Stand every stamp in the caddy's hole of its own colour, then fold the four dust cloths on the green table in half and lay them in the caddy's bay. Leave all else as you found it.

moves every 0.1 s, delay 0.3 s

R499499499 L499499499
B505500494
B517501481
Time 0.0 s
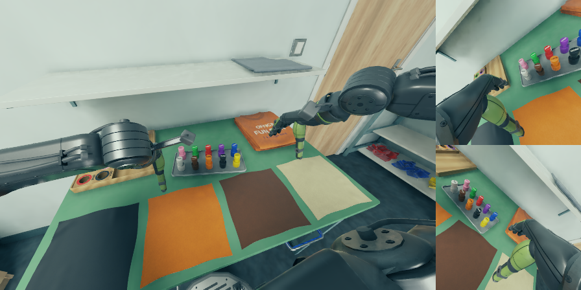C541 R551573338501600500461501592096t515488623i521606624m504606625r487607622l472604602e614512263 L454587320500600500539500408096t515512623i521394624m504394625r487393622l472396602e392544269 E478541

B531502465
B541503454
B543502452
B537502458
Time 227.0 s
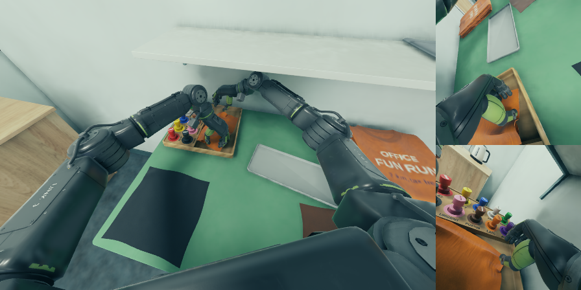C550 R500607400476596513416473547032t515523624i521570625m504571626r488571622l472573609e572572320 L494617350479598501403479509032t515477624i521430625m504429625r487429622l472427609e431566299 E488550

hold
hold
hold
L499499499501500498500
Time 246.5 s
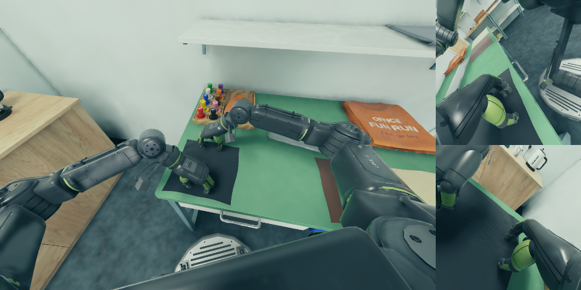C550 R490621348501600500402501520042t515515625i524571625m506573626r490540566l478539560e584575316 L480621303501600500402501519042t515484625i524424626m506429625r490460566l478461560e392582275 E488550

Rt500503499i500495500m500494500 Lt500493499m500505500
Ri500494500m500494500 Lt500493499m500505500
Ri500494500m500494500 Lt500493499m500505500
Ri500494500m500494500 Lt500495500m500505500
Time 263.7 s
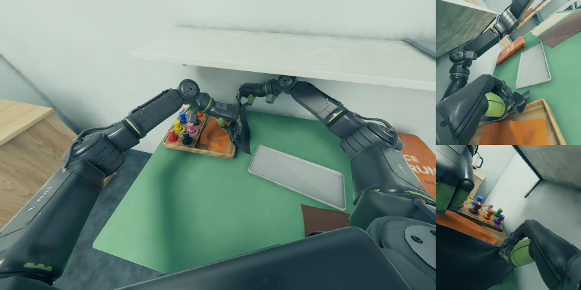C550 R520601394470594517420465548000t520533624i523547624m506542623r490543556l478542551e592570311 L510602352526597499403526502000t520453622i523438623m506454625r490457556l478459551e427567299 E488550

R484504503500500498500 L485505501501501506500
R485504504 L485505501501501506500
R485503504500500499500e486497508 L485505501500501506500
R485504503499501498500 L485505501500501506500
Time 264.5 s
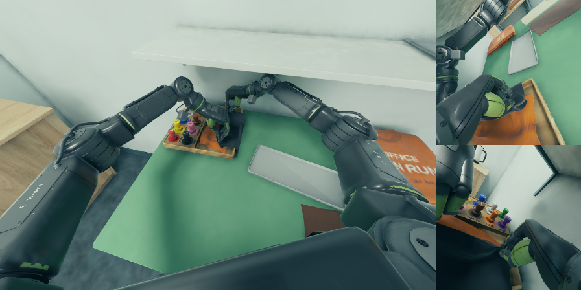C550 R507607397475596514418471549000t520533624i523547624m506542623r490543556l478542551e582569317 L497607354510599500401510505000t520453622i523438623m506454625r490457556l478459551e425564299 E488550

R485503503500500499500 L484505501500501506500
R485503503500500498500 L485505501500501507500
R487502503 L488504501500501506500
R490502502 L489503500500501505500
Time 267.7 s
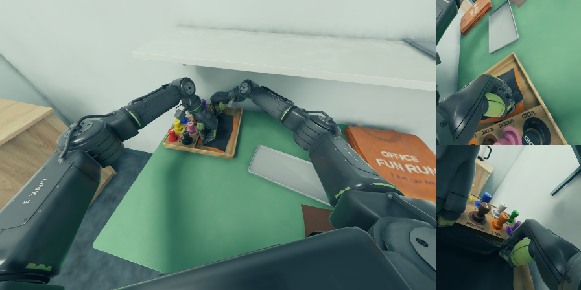C550 R493616400477597512415474546000t520533624i522548625m506542623r490543556l478542551e567572321 L483616358479598502403479511000t520453622i523438623m506454625r490457556l478459551e430560300 E488550

Rt499493500i501507499m500508500l500500502 Lt499510501m500492501l500500503
Rm500502500l500500502 Lt500501500r500500502
Rr500500501 Li499500500m500501500
Rl500500501 Lm500501500
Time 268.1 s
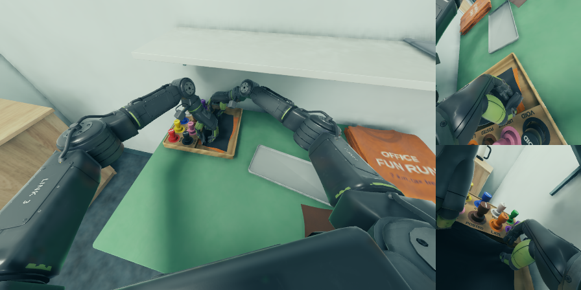C550 R493616400477596513415474546032t515523624i524570626m506570625r490540565l478540556e567572321 L483616357479598501403479511033t515478624i524430625m507430625r490460565l479461559e429561300 E488550

hold
Rt500501500
Rl501499501 Li501500500
hold
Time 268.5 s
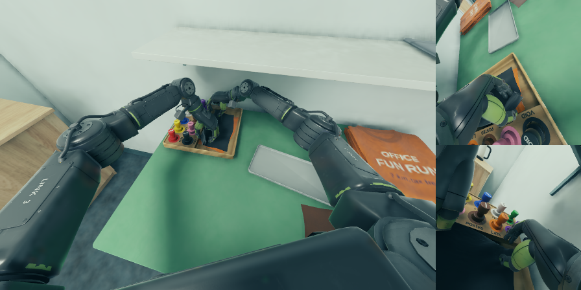C550 R493616400477596513415474546033t515523624i524570625m506571625r490540566l478540558e567572321 L483616357479598501403479511032t515477624i523430625m507429625r490460566l479461559e429560300 E488550

hold
R500496498 L500496498500500498500
R500493497 L500494497500500496500
R500490497 L499491497500500493500
R500489497 L499489497499500492500
R501487497 L499487498499499491500
R501486497501500501500 L500487498499499490500
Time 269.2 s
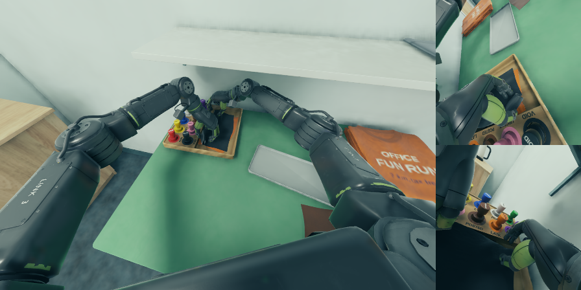C550 R493615400477596513415474546032t515524624i524570625m506570625r490540566l479539560e567572321 L483615357482598501402482511032t515477624i524430625m507430625r490460566l479461559e428561300 E488550

R501487497 L499488498499500490500
R500489497 L499490498499500492500
R500491497 L499492498500499494500
R500493498 L499494498500499496500
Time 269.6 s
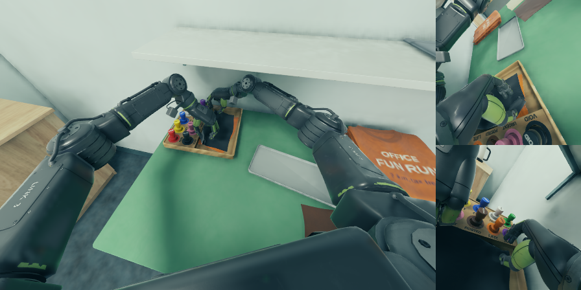C550 R494609399476596513416473546032t515524624i524570625m506570625r490540566l479539560e570570321 L484609357497600500401497510032t515477624i524430625m507430625r490460566l479461559e423562298 E488550

L500496498
hold
R499499498
hold
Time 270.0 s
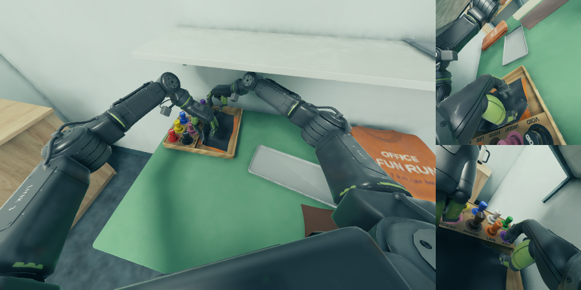C550 R494606399476596514416473546032t515524624i524570625m506570625r490540566l479539560e571569321 L484607356505600500401505509032t515477624i524430625m507430625r490460566l479461559e421563298 E488550

hold
L501499498
L504500497500501500500
L508500496
L510500495
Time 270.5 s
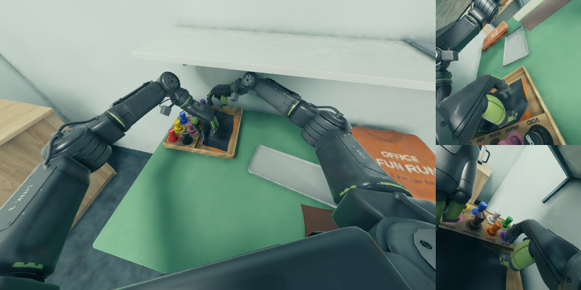C550 R494606399476596513416473546032t515524624i524570625m506570625r490540566l479539560e571569321 L484606356505600499401505509032t515477624i524430625m507430625r490460566l479461559e421563298 E488550

L511500495
L511500495500501501500
L511501495
L511501495501500501500
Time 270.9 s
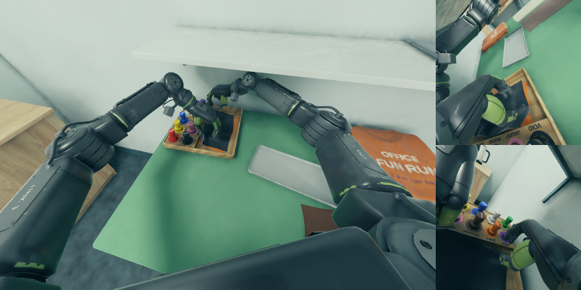C550 R494606399476596513416473546032t515524624i524570625m506570625r490540566l479539560e571569321 L488607355505600499401505510032t515477624i524430625m507430625r490460566l479461559e423564298 E488550

L509504495501500502500
L506506495501501503500
L503509496500500505500e507497502
L502510496500500505500
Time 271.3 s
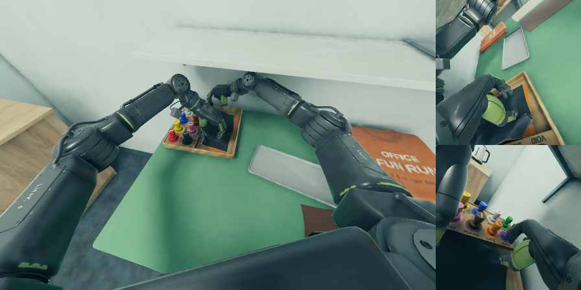C550 R494606399476596513416473546032t515524624i524570625m506570625r490540566l479539560e571569321 L492608354503600500401504511032t515477624i524430625m507430625r490460566l479461559e425564299 E488550

L499509497501500504500
L495508498501500504500
L491505499
L488502500
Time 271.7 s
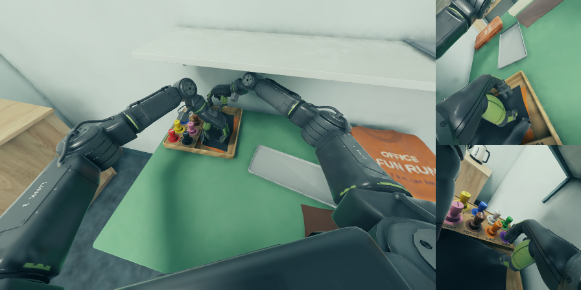C550 R494606399476596513416473546032t515524624i524570625m506570625r490540566l479539560e571569321 L494612352496600500401496512032t515477624i524430625m507430625r490460566l479461559e428564299 E488550

L486501501
L487501501
L488501501
L490500500
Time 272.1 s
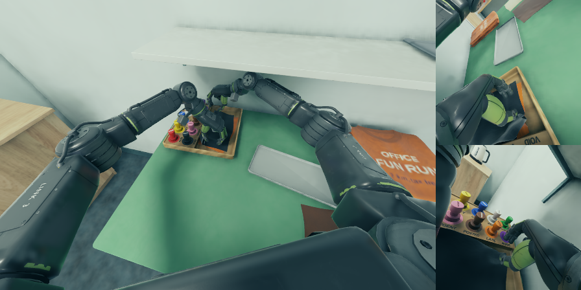C550 R494607399476596513416473546032t515524624i524570625m506570625r490540566l479539560e571569321 L490615353493600501401493511032t515477624i524430625m507430625r490460566l479461559e425564299 E488550

L493499500
L495499499
L496499499
L498499499
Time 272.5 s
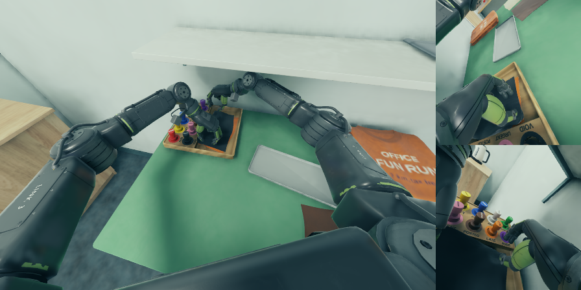C550 R494606399476596513416473546032t515524624i524570625m506570625r490540566l479539560e571569321 L486615353494600501401493512032t515477624i524430625m507430625r490460566l479461559e423565298 E488550

hold
hold
L500496498500500499500
L501492498500500498500
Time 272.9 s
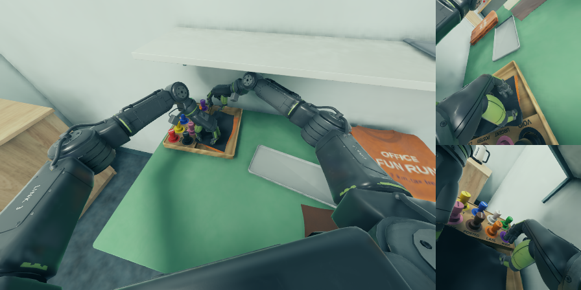C550 R494606399476596513416473546032t515524624i524570625m506570625r490540566l479539560e571569321 L485615354493600501401493512032t515477624i524430625m507430625r490460566l479461559e423565298 E488550

L502488498500500496500
L503486497500500494500
L502486497499500494500
L502488497499500495500
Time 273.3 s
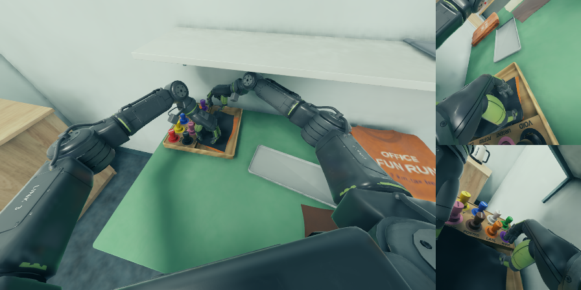C550 R494606399476596513416473546032t515524624i524570625m506570625r490540566l479539560e571569321 L485614353496600500401496512032t515477624i524430625m507430625r490460566l479461559e423565298 E488550

L501490498500500496500
L501493498
L500496499500500499500
L500497499
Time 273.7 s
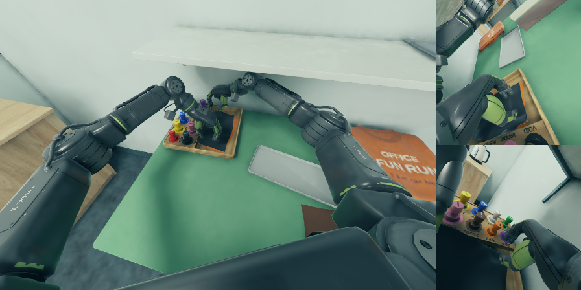C550 R494606399476596513416473546032t515524624i524570625m506570625r490540566l479539560e571569321 L487608353504600500401504512032t515477624i524430625m507430625r490460566l479461559e421565297 E488550

hold
hold
L500501499
L501503500
L502506502500500501500
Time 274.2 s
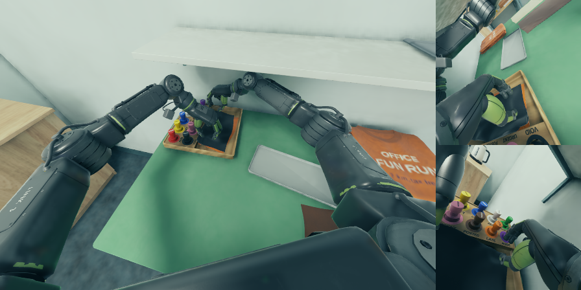C550 R494606399476596513416473546032t515524624i524570625m506570625r490540566l479539560e571569321 L487607353505600500401505512032t515477624i524430625m507430625r490460566l479461559e421565297 E488550

L503508503500500502500e510498503
L504509503500500502500
L504509504501500502500
L504511503501500502500
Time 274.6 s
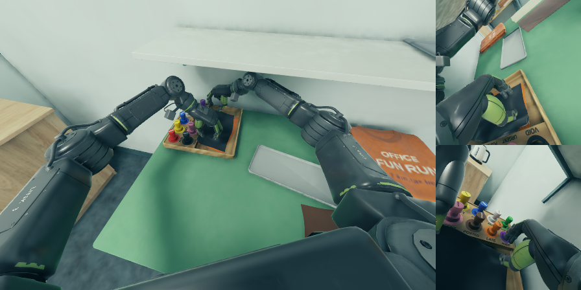C550 R494606399476596513416473546032t515524624i524570625m506570625r490540566l479539560e571569321 L488609354504600499401504512032t515477624i524430625m507430625r490460566l479461559e423565298 E488550

L504510503501500502500
L503508503500500502500
L502506502500500502500
L501505501
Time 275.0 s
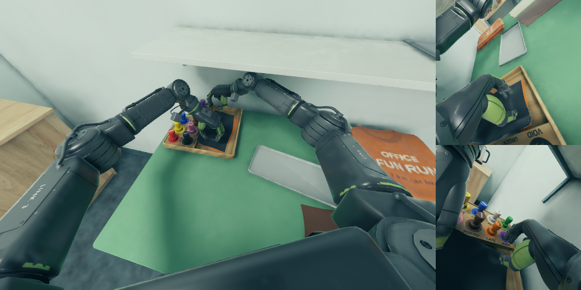C550 R494607399476596513416473546032t515524624i524570625m506570625r490540566l479539560e571569321 L490614356501600500401501512032t515477624i524430625m507430625r490460566l479461559e428566299 E488550

L501503501
L500501500
hold
hold
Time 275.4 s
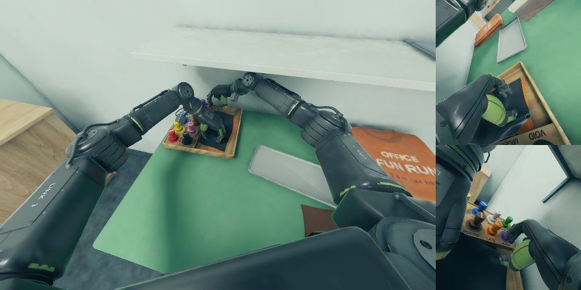C550 R494607398476596513416473546032t515524624i524570625m506570625r490540566l479539560e571569321 L491617357499600500401499512032t515477624i524430625m507430625r490460566l479461559e431566299 E488550

hold
L499500499
hold
L500500498
L500500498
L499501499
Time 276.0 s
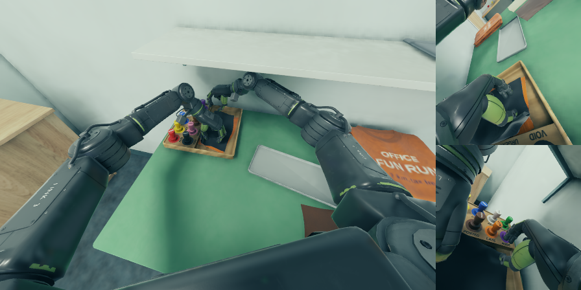C550 R494606399476596513416473546032t515524624i524570625m506570625r490540566l479539560e571569321 L491618358499600500401499512032t515477624i524430625m507430625r490460566l479461559e431566299 E488550

L499501499
L499501498t500500501
Li499500500
hold
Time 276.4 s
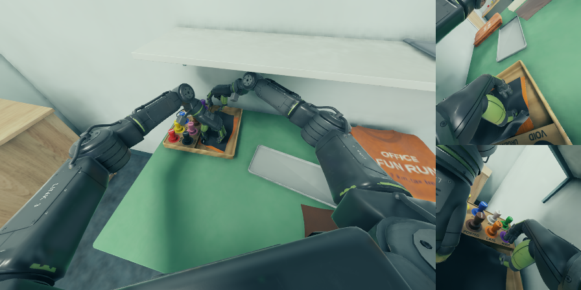C550 R494606399476596513416473546032t515524624i524570625m506570625r490540566l479539560e571569321 L491618358499600500401499512032t515477624i524430625m507430625r490460566l479461559e431567299 E488550

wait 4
L500501499
L501501499t500500499
L503500498i501500500
L504500498
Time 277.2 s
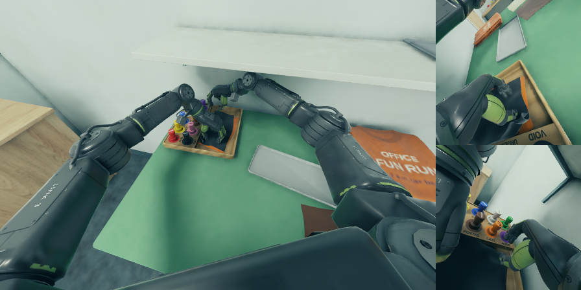C550 R494607399476596513416473546032t515524624i524570625m506570625r490540566l479539560e570569321 L491618358499600500401499512032t515477625i523430625m507430625r490460566l479461559e431567300 E488550

L505500497i501499501
L506500497i500499501
L506500497
L505500498
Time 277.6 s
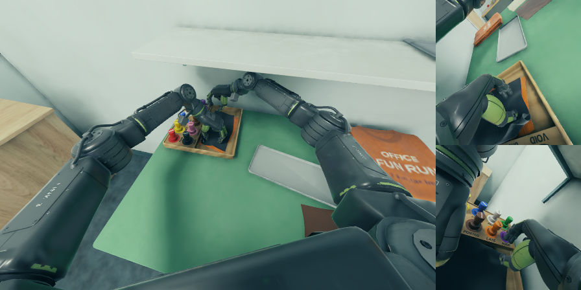C550 R494607399476596513416473546032t515524624i524570625m506570625r490540566l479539560e571569321 L493618357499600500401499512034t515478624i524430625m507430625r490460566l479461559e432567300 E488550

L503500498t500497500
L502500498
L502500498t500496500
Li500499499
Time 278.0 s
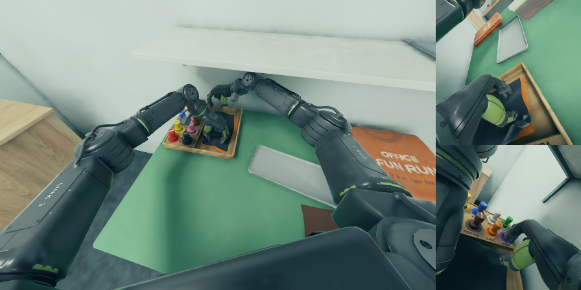C550 R494606399476596513416473546032t515524624i524570625m506570625r490540566l479539560e571569321 L495619357498600500401498512034t515479624i524430626m507430625r490460566l479461559e434567300 E488550

Lt500495500
hold
Li500501500
hold
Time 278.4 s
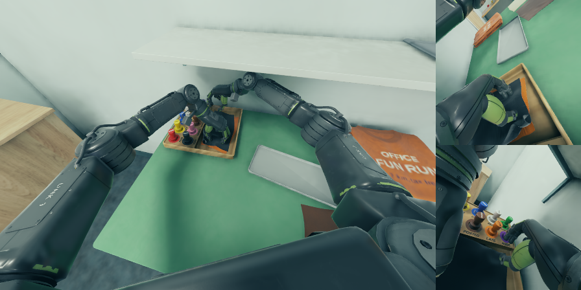C550 R494606399476596513416473546032t515524624i524570625m506570625r490540566l479539560e571569321 L496618357498600500401498512034t515478625i524429625m507430625r490460566l479461559e434567300 E488550

L499498499
L500495499t501496499
L500492498500500499500
L500486498500500498500
L499482498500500497500t500502500
L498483498t500503500
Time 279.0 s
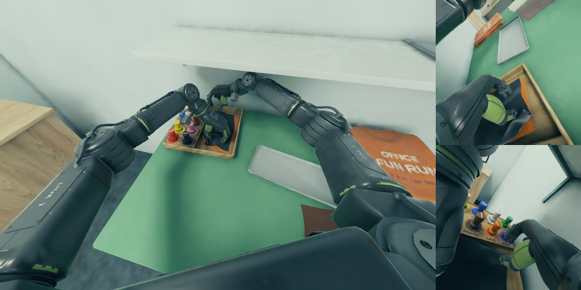C550 R494607399476596513416473546032t515524624i524570625m506570625r490540566l479539560e570569321 L496617357499600500401499512029t515474624i524430625m507430625r490460566l479461559e434566300 E488550

L498485499500500498500
L499488499
L500492499500500499500
L500495498
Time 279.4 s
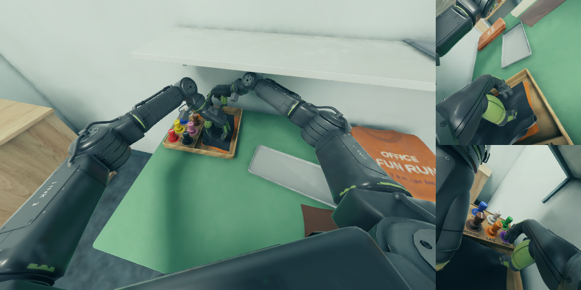C550 R494606398476596513416473546032t515524624i524570625m506570625r490540566l479539560e571569321 L496611357502600500401502512031t515476624i524430625m507430625r490460566l479461559e432565300 E488550

hold
hold
R501499494500499499500t500499500i499501500 L500499494t500501500i500499500
R504499489500498499500t500498500m500501500 L501499489t500502500i500498500m500499500
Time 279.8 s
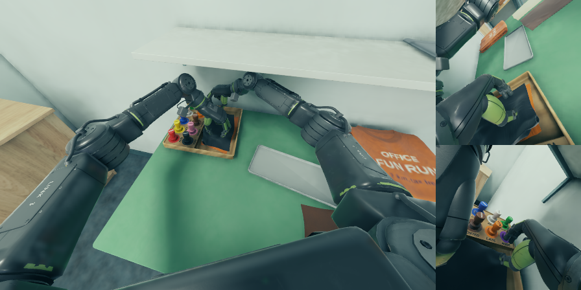C550 R494607399476596513416473546032t515524624i524570625m506570625r490540566l479539560e571569321 L496608357503600500401503512031t515476624i524430625m507430625r490460566l479461559e431563300 E488550

R507499483499497498500 L503500482501501500500
R509499478499497497500t500498500i500502500m500502500 L505499476t500502500i500498500m500498500
R511500472498496496500 L506499470500501500500e483503496
R513500469498495496500t500498500i500502500m500502500 L507499467500502500500t500502500i500498500m500497500e483502495
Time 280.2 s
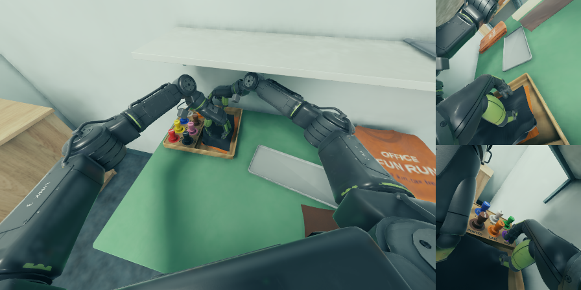C550 R496607395477597512414474544034t515522624i523571625m506571625r490540566l479539560e574569320 L497608353503600500401503512034t515478624i524428625m507429625r490460566l479461559e428565299 E488550

R513500467498495495500m500502500 L508499465m500498500e484502495
R513500467498495495500t500497500i500502500m500503500 L508499465499501501500t500503500i500498500m500498500
R514500467498495495500m500502500 L507499465499502501500
R514500467498495496500t500497501i500502501m500502500 L507499465t500503500i500498500m500498500
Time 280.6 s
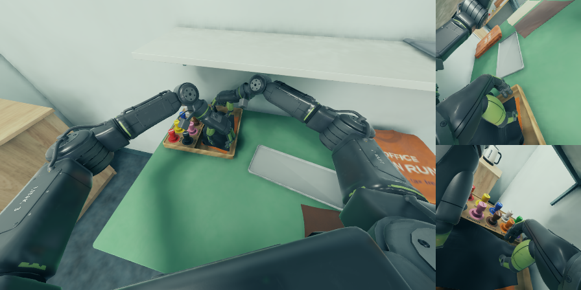C550 R502607382483598509410481539038t515520624i523574625m506573625r490540566l479539560e585568316 L500608340503600501401502514038t515479624i524426625m507426625r490460566l479461559e420566297 E488550

R514500468497494496500 L507500465500501500500
R513500468498494495500t500498500i500502500m500502500e517493490 L508499465500502500500t500502500i500497500m500497500
R513500468498495495500 L508499465i500498500
R513499468498495495500t500498500i500502500m500502500 L508499465500502500500t500502500i500498500
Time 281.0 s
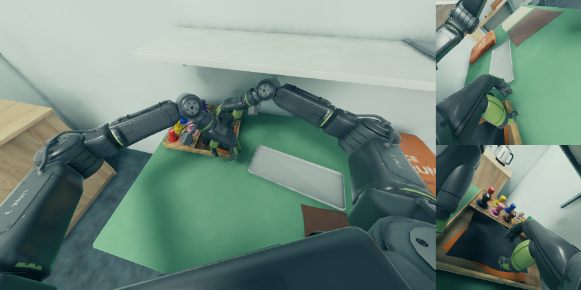C550 R509607369489599505406488532044t515517625i523576626m506576625r490540566l479539560e594567311 L504608325501600501401501516043t515483624i524424625m507424626r490460566l479461559e415567295 E488550

R513500470498495496500i500502500 L507500468e498497500
R512500473498496496500i500502500m500502500 L506499471500501501500t500502500i500498500m500498499e500495501
R510500477498496497500 L505499475m500499499
R507500481498497497500t500499500 L504499479499501500500m500499500
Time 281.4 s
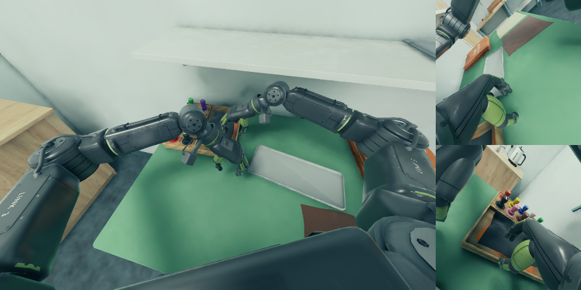C550 R514608357495600503404494526048t515515624i523578625m506578625r490540566l479539560e600565307 L507608312501600501402501519047t515484624i524422625m507422626r490460566l479461559e414567294 E488550

R505500485499498498500 L502499484
R503499489499498498500 L502499489500501500500
R502499494 L501499494
hold
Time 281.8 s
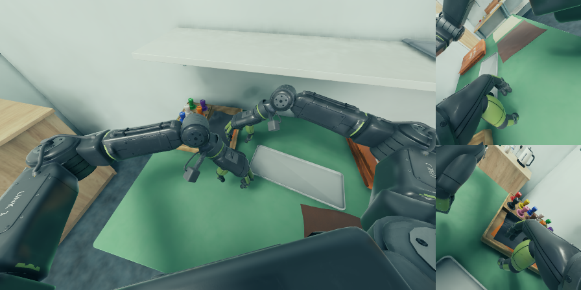C550 R519608348499600501402499521050t515514625i523579625m506580625r490540566l479539560e605564303 L510609302500600500402500520050t515485624i524420625m507421625r490460566l479461559e413566295 E488550

hold
hold
hold
B496497499
B488492498
